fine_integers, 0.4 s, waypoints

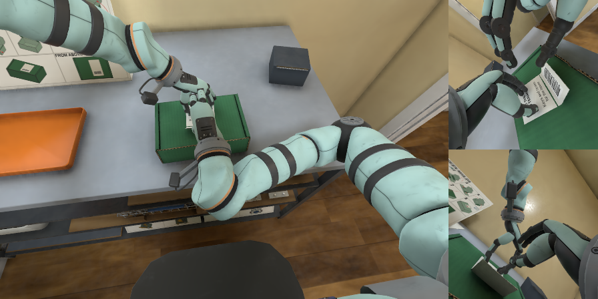R 461 -4 970, 83 3 -56, 56 3 83, 28, tips 11 15 106, 18 55 105, 4 56 105. L 518 -2 904, 0 0 -100, -13 99 0, 33, tips 17 -17 104, 17 -62 105, 4 -63 106. Base. Head -8 50. Camera 158 -11 1304, 50 -9 -86, -14 -99 2
46127,-356,97048,15967,16763,8832,2768,1129,1515,10551,1784,5527,10484,400,5559,10510,51752,-207,90383,2077,-31305,-69,3326,1653,-1667,10449,1745,-6242,10537,384,-6265,10574,0,0,0,-1388,8646

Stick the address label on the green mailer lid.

45859,-320,97351,16082,16881,8712,1889,1275,2321,10448,1787,5532,10482,398,5532,10461,51856,-123,89305,2071,-31331,21,3489,980,-1645,10451,1726,-6278,10542,409,-6425,10618,-3,2,1,-1385,8647
